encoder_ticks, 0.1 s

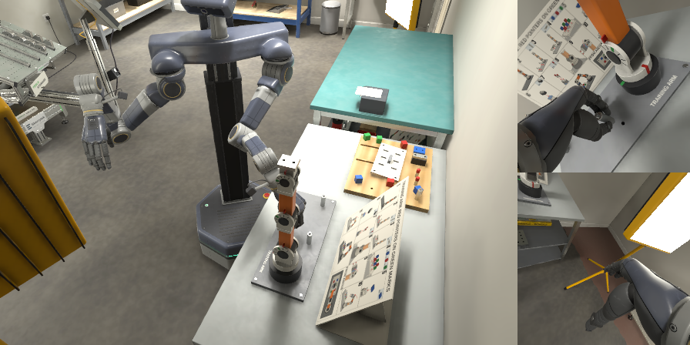R joints 83 60 -29 112 69 -115 -2, 348 -438 258, 0 0 -100, 100 0 0, 96, tips 15 -12 123, 21 106 124, 4 106 125, -13 107 122, -28 104 102. L joints -44 54 51 71 -60 -75 31, 621 130 73, 0 1 -100, -80 -60 -1, 8, tips 16 -34 124, 23 -58 125, 6 -57 125, -10 -43 57, -22 -42 51. Torso joints 502. Base. Camera 1328 -74 972, -73 11 -67, 18 98 -3
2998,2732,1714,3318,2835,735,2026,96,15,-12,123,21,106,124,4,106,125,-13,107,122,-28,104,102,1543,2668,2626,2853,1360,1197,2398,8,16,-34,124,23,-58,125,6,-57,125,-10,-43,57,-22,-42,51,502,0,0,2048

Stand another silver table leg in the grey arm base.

2997,2732,1714,3319,2835,735,2027,96,15,-12,123,21,106,124,4,106,125,-13,107,122,-28,104,102,1536,2658,2625,2835,1371,1216,2412,0,15,-42,122,23,-55,124,6,-50,122,-10,-43,56,-22,-42,51,502,0,0,2048
